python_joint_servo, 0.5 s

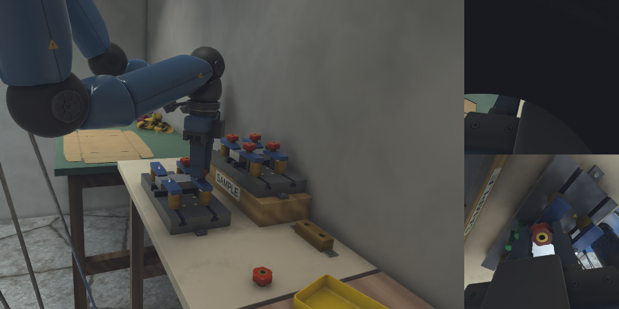R joints -27 3 104 0 -107 69, 411 -50 810, 0 0 -100, -68 -73 0, 31. L joints 11 24 66 0 -91 -4, 570 315 762, 0 0 -100, 13 -99 0, 48. Torso joints 671. Base. Camera 141 -702 1046, 45 85 -27, 89 -45 8
right.servo_j([-0.467, 0.051, 1.820, -0.004, -1.872, 1.212])
right.gripper.move(0.031)
left.servo_j([0.198, 0.423, 1.158, -0.004, -1.582, -0.063])
left.gripper.move(0.048)
torso.move(0.671)
base.move(0.000, 0.000, 0.000)

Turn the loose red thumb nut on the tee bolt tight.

right.servo_j([-0.469, 0.052, 1.831, -0.004, -1.885, 1.318])
right.gripper.move(0.025)
left.servo_j([0.198, 0.421, 1.163, -0.003, -1.584, -0.063])
